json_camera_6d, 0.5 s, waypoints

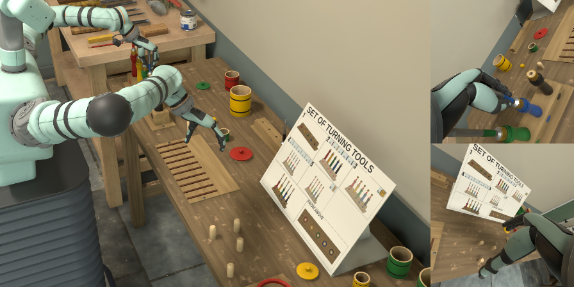R -29 -2 1517, 0 81 58, 97 15 -21, 81, tips 13 -10 103, 18 89 104, 3 90 105. L -234 -278 2015, 2 81 58, -100 4 -3, 0, tips 11 -32 104, 21 -45 106, 5 -43 103. Base. Camera 1146, 0 -81 -58
{"right": {"position": [-0.029, -0.002, 1.517], "rotation": [0.261, -0.563, 0.785, 0.965, 0.153, -0.211], "gripper": 0.081, "thumb": [0.013, -0.010, 0.103], "index": [0.018, 0.089, 0.104], "middle": [0.003, 0.090, 0.105]}, "left": {"position": [-0.234, -0.278, 2.015], "rotation": [0.046, 0.580, -0.813, -0.999, 0.044, -0.025], "gripper": 0.000, "thumb": [0.011, -0.032, 0.104], "index": [0.021, -0.045, 0.106], "middle": [0.005, -0.043, 0.103]}, "base": [0.000, 0.000, 0.000]}

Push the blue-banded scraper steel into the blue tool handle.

{"right": {"position": [-0.029, -0.001, 1.516], "rotation": [0.261, -0.563, 0.784, 0.965, 0.154, -0.210], "gripper": 0.081, "thumb": [0.013, -0.010, 0.103], "index": [0.018, 0.089, 0.104], "middle": [0.003, 0.090, 0.105]}, "left": {"position": [-0.234, -0.267, 2.022], "rotation": [0.046, 0.580, -0.813, -0.999, 0.042, -0.026], "gripper": 0.000, "thumb": [0.014, -0.043, 0.100], "index": [0.018, -0.037, 0.103], "middle": [0.005, -0.041, 0.103]}, "base": [0.000, 0.000, 0.000]}
